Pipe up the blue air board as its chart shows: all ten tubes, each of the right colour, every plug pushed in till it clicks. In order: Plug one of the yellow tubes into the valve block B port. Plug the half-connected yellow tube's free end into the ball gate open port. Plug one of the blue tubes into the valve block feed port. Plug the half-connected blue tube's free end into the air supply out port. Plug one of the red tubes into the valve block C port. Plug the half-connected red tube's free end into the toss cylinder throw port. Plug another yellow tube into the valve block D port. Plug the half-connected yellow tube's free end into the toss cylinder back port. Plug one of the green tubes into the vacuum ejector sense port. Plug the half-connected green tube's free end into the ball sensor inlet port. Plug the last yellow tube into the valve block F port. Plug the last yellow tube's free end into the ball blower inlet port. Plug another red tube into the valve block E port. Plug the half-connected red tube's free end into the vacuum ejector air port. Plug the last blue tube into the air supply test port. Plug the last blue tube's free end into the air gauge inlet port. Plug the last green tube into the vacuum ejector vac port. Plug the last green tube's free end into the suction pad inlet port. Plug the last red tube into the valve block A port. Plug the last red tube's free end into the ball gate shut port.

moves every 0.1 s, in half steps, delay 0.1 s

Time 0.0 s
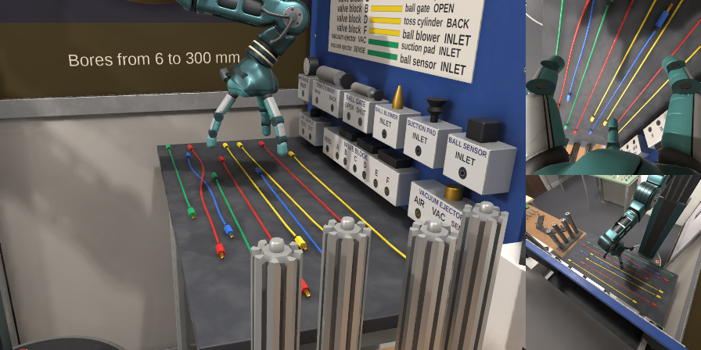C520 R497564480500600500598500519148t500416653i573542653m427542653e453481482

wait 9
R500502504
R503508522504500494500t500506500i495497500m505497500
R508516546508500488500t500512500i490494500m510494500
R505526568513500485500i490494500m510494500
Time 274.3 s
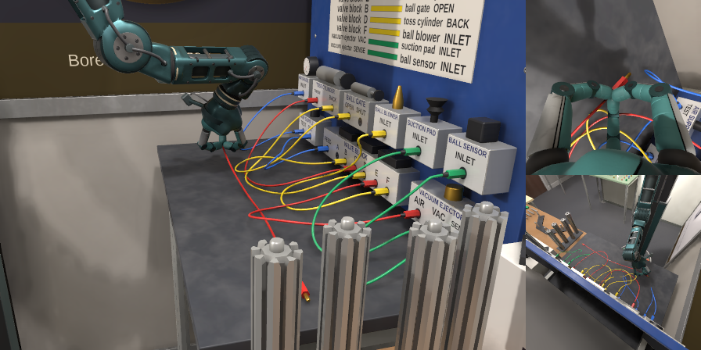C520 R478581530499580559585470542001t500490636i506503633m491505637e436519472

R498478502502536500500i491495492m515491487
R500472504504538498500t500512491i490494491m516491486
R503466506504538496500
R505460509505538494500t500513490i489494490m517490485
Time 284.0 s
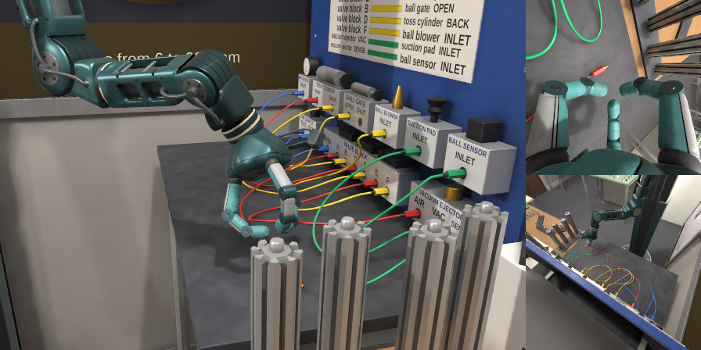C520 R509578400527582450442472423021t500481637i516509636m483510636e426523445

R530556503508488505500
R516558502506492503500
R504548500
R500536502
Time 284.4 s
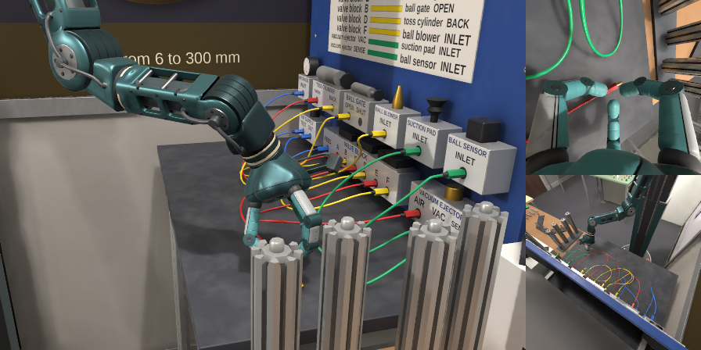C520 R515589400528585455449473418021t500481637i516509636m483510636e433520441

R498526502500498500500
R494514503
R489506505
hold
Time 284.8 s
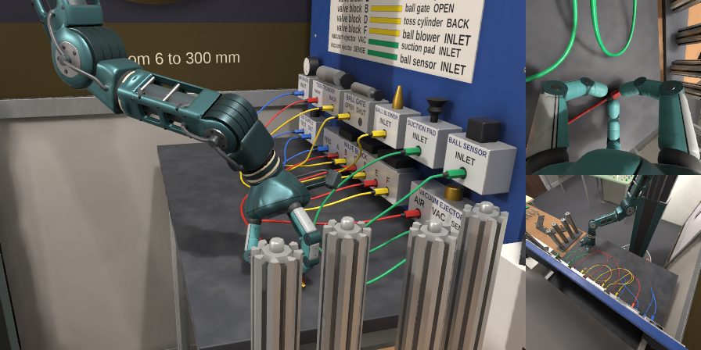C520 R514593400529585455450473418020t500481636i516509636m484509636e433520441

Rt500502500i498499500m501499501
R494508501t500505500i496498500m503498501
R496510502
Rt500504500i496498500m504498500
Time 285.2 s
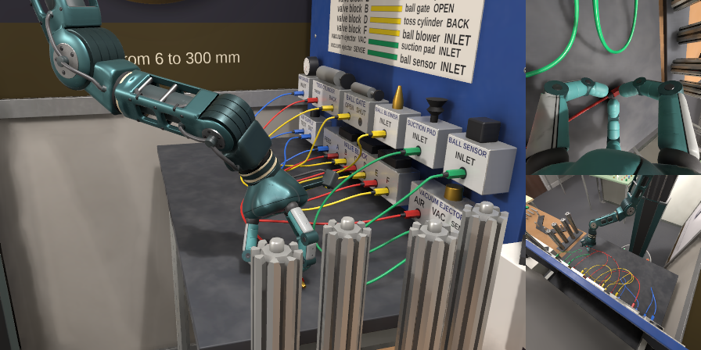C520 R513593401528585455450473418015t500485636i514508636m486508636e433520442

R500510502t500504500i496498500m504498500
Rt500504500i496498500
R500510502t500504500i500500501m501500501
Rt500503498i495497497m504498498
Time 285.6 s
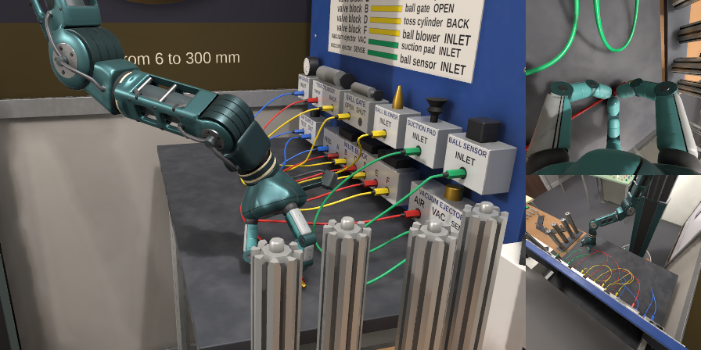C520 R513593401528585455450473418009t500488637i512507637m489506636e433520442

Rm505497497
R500504500i494497497
R500496500
R500482500t500503498
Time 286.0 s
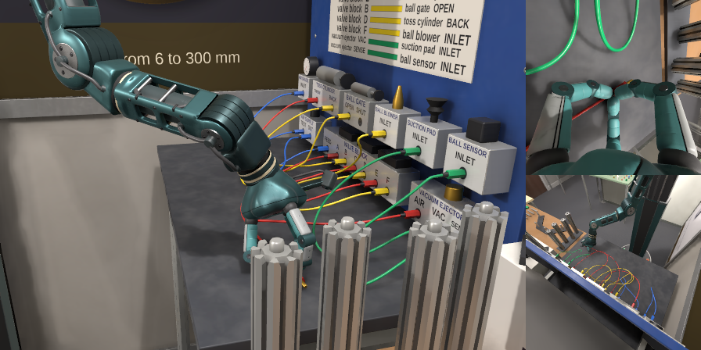C520 R513593401528585455450473418005t500489637i509505634m490506636e432521442

R500466500t500504497i496498499m505497497
R498452500t500505497i497498498m506496496
R498448500t500505497i497498498m507496496
R500464500t500506497i497498498m508496495
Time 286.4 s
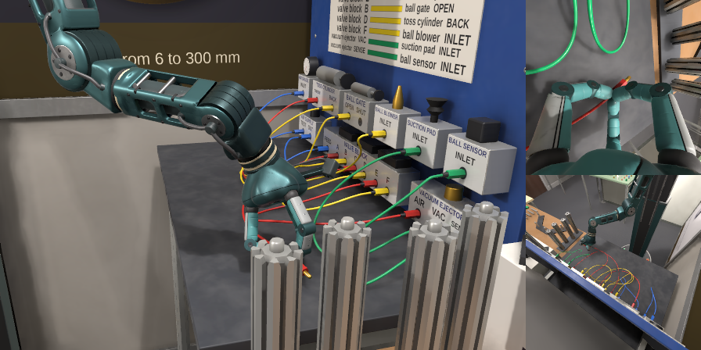C520 R513585401528585455450473418002t500490636i506503633m490506636e430521443

R500486500t500506496i496498497m508495494
Rt500507495i495497497m509495493
Ri494497496m510494493
R500498502t500508495m511494492
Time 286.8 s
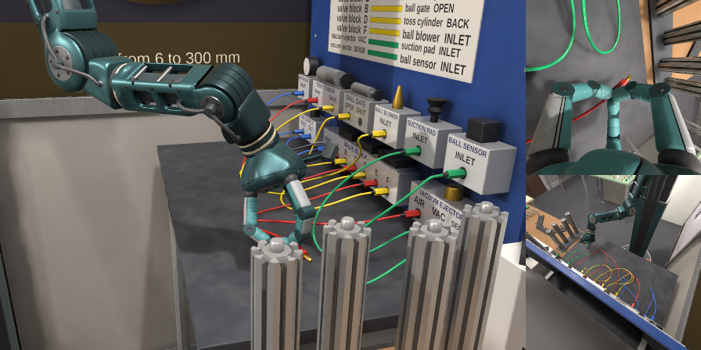C520 R513582401528585455450473418001t500490636i505503633m490505636e430521443

R501482508500492498500t500509494i493496495
R500464516498482498500m512493491
R500452534498474498500t500510493i492495494m513493490
R502448555498468496500i491495493m514492489
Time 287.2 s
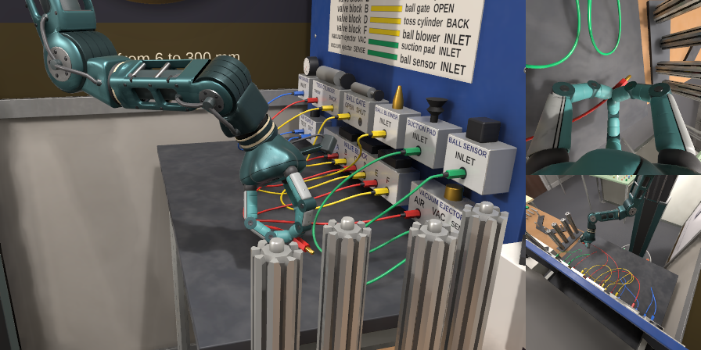C520 R513577403533584457456473414001t500490637i505503634m491505637e428522444

R506448573500464496500t500511492i490494492m514492488
R509452583500464496500t500512492m515491488
R515454586498464496500t500512491i489494491m516491487
R517458588498462496500t500513491i488493490m516491486
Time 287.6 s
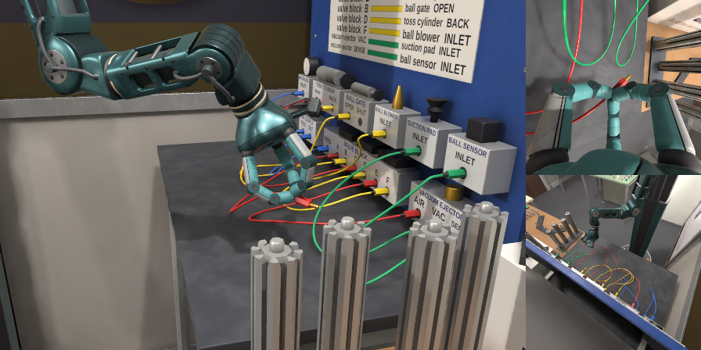C520 R515566419545583467479474406001t500490637i505503634m491505637e425523448

R519460588498462496500t500514490i488493489m517490485
R519462588498464496500i487493489m518490484
R523466589498464496500t500515489i486492488m518489483
R523470589500462496500i487492488
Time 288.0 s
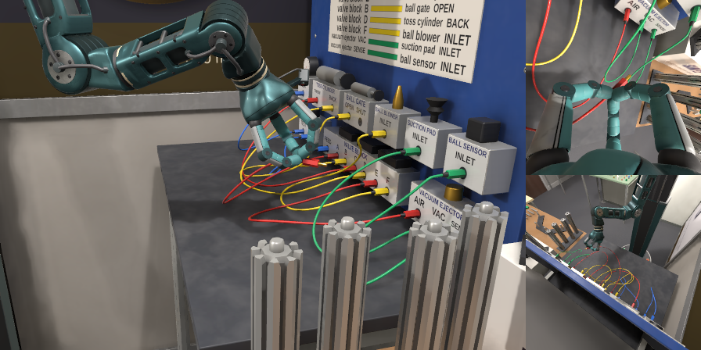C520 R519558438555581479504472404001t500490637i505503634m491505637e427523451

R525476591500462496500
R524482593498462496500
R524492595498462496500
R526498595498464498500
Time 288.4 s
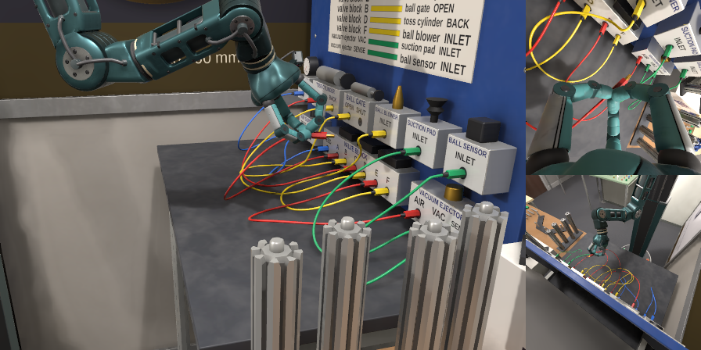C520 R525553458561579494529471409001t500490637i505503634m491505638e432522453

R528506595498464498500
R531512592498464498500t500516488i485492487m519489482
R534514578500466498500t500517486i484490484m521488479
R536512562500470498500t500519484i482489481m523487476
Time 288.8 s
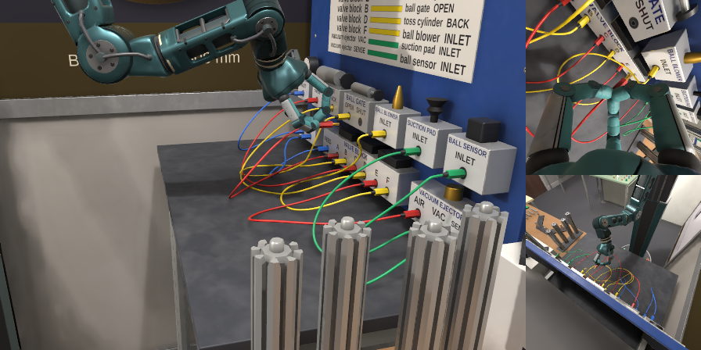C520 R531555478562578509551468420001t500490637i505503634m491505638e441518457

R536508542500476498500i481489480m524486475
R533506526500482498500t500520483
R521502512502490500500
Rt500517487i484491485m521488480
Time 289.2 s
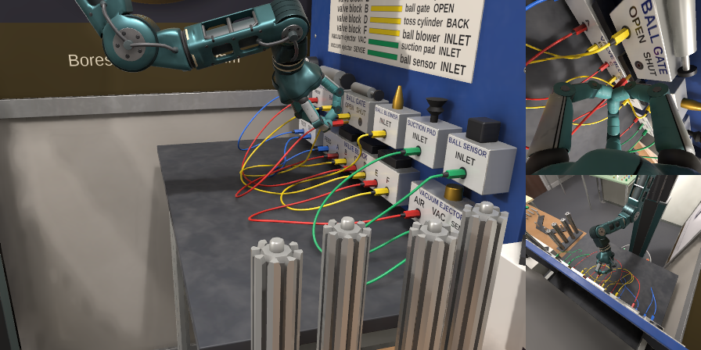C520 R538557487561577519563468429000t500490637i505503634m491505638e449514459

R500498498500500500500t500515489i486492488m519489483
hold
R498500500t500515488i486492487
R502500502
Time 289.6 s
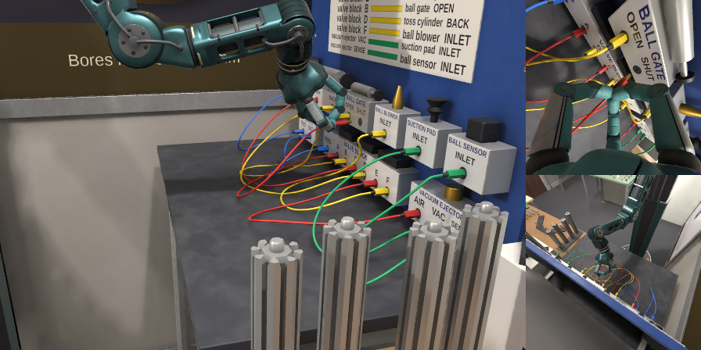C520 R538557487561577519563468429000t500490638i505503635m491505638e449514459

R515494508500504498500
R525492511500508498500
R519500506
R514506499
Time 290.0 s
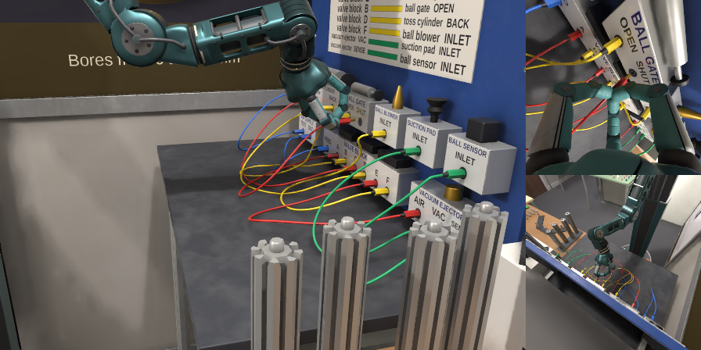C520 R542556488562577517560468427000t500490638i505503635m491505638e451513460

R509510495
R508506497500500496500
R506498501503500488500
R504494504506500481500
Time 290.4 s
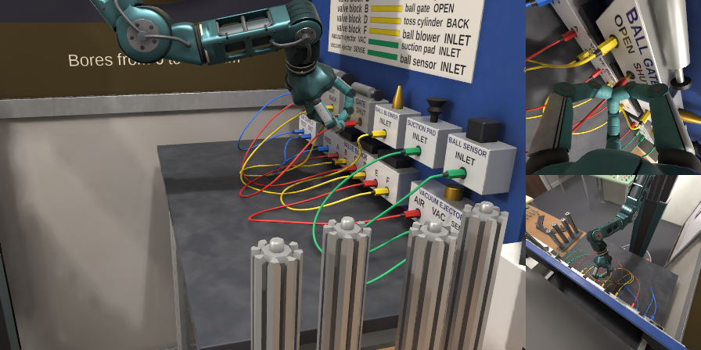C520 R544557488563575517560467427000t500490638i505503635m491505638e451513460

R510494505506500477500m519489482
R514496503504500478500t500517487i484491485m521488480
R514496503t500518485i482490482m523487477
Rt500520483i481489479m524486474
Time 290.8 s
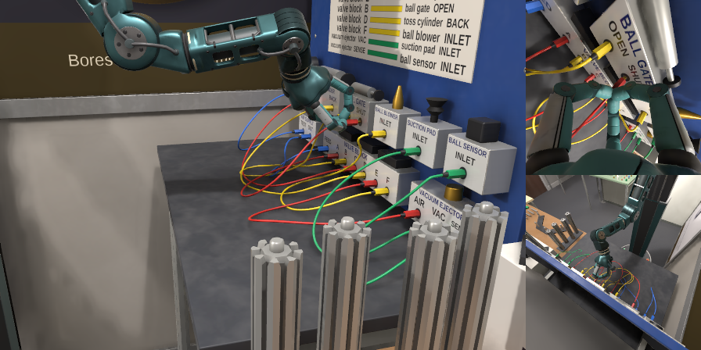C520 R545556488573565520555461426000t500490638i505503635m491505638e447515459

Ri480489479
Rm525486474
R510496503
R516496504
R523496506
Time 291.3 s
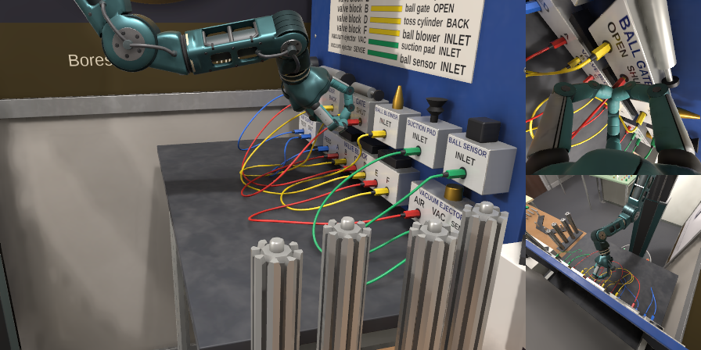C520 R545556489573565520555461426000t500490638i505503635m491505638e447515459

R529496507
R531494507
R525496507
hold
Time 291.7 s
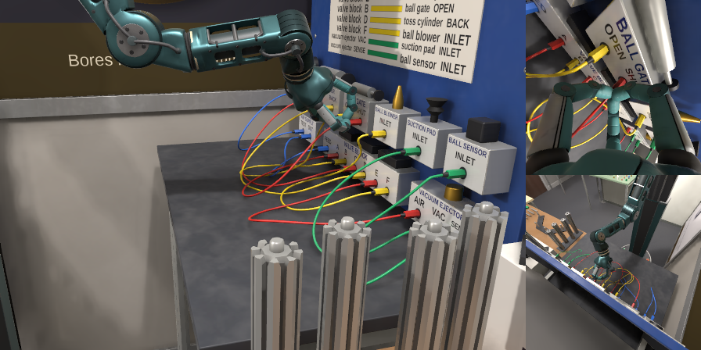C520 R546556489573566520555462426000t500490638i505503635m491505638e449514459

hold
R512498503t500519484i481489481m524486476
R502500500500498500500t500511489i489494488m516491484
R500500500t500499496i503502498m502499494
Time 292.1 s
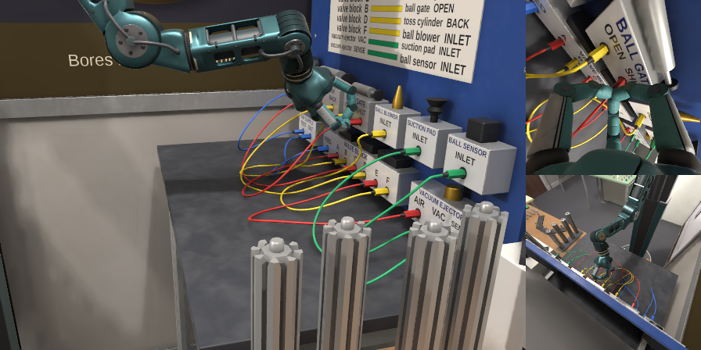C520 R546556489573565520555461426000t500490638i505503635m491505638e448514459

R498498500t500491498i511506501m493504498
R494490499t500490500i511507503m492505499
R486484497t500491501m491505501
R477478493t500497501m496502501
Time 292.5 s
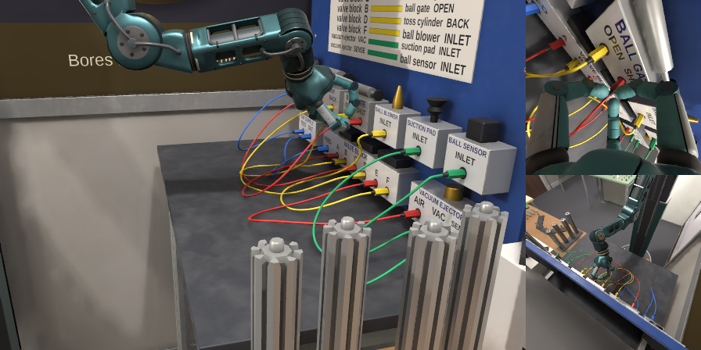C520 R545555489573566521556462426019t500481636i515508636m484509636e447515459

R467474492500502500500t500499500i503502500
R454468497500512504500t500494500i507504500m495503500
R447462506499522508500t500488502i511506500m490506500
R448460535499530510500t500486504i514508506m486508506
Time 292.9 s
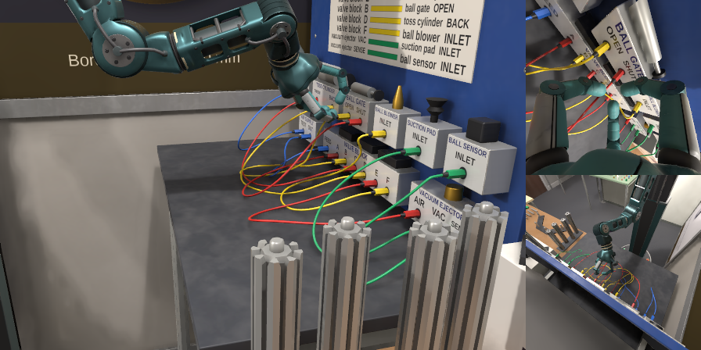C520 R536548488572568515550463422032t500475637i521512636m479512636e440519459

R451462563501534510500t500485511i513507511m487507511
R451470581503536510500t500485514i512507513m488507513
R447480585503536512500i510506511m490506511
R441486584501534512500
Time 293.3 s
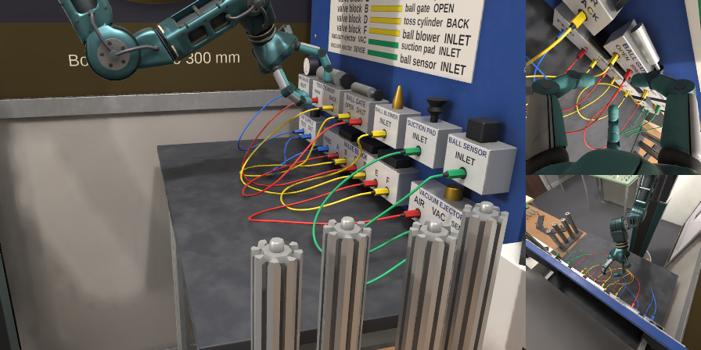C520 R525542503568573497532467411069t500456651i537521650m463521650e435520467

R439486584501534510500
R437486582503536510500
R439486582503536510500t500498500
R446488575503532510500
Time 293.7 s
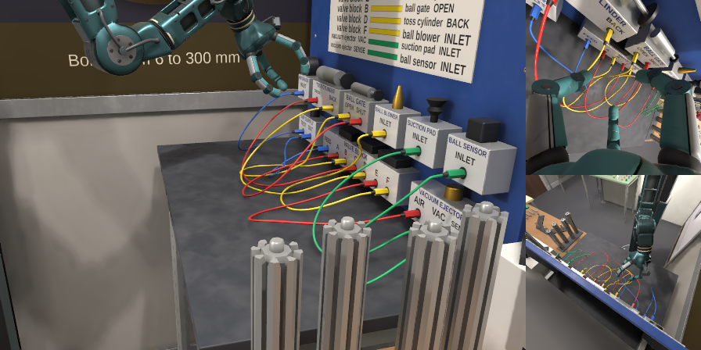C520 R512539520560578482511470405075t500455652i540523653m460523653e433519478

R453488565501526508500
R463490550501522506500
R474492535501518506500
R486496519502510504500
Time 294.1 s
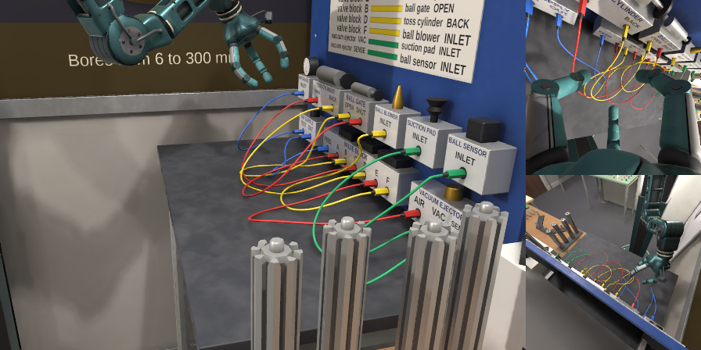C520 R504537530552581473496470405076t500454652i540523653m460523653e433515486

hold
hold
R500500498
hold
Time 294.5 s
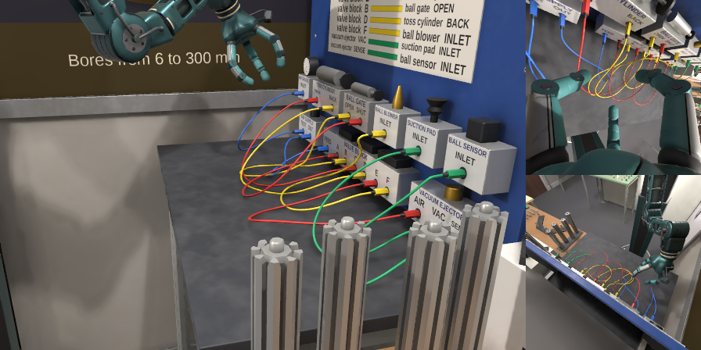C520 R503537531551582472495471404076t500454652i540523653m460523653e433515487

hold
hold
hold
hold
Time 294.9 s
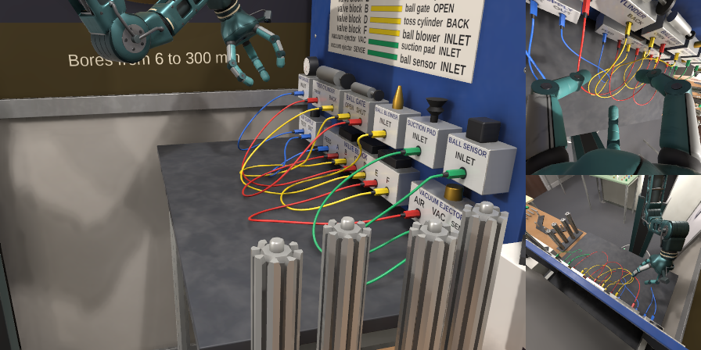C520 R503537531551582472495471404076t500454652i540523653m460523653e433515487

hold
hold
hold
hold
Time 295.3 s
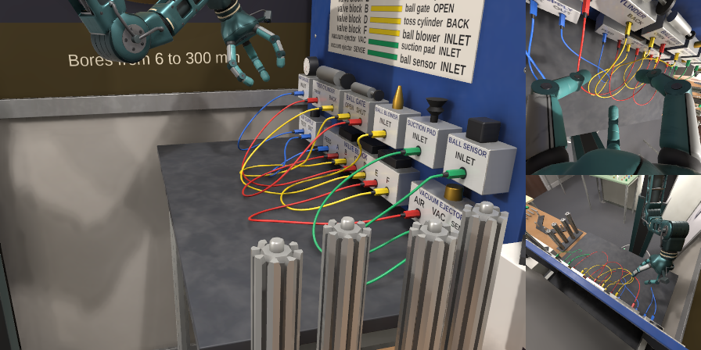C520 R503537531551582472495471404076t500454652i540523653m460523653e433515487

done
